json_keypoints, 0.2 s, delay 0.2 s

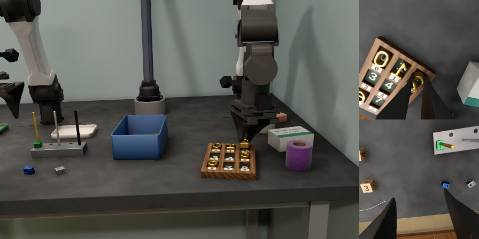R 396 -296 121, 1 0 -100, -6 100 0, 75. L 369 234 36, 4 -5 -100, -20 98 -6, 17. Camera 1157 81 324, -96 1 -29, 2 100 -4
{"right": {"points": [394.2, -295.9, 240.7, 398.6, -343.7, 120.9, 392.5, -248.9, 120.5]}, "left": {"points": [364.7, 240.0, 155.3, 365.6, 252.0, 34.4, 372.9, 215.6, 36.6]}}

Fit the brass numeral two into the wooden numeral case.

{"right": {"points": [394.2, -295.8, 240.7, 398.6, -343.6, 120.9, 392.4, -248.9, 120.5]}, "left": {"points": [365.8, 242.8, 151.5, 368.1, 249.1, 31.0, 373.5, 222.4, 32.8]}}
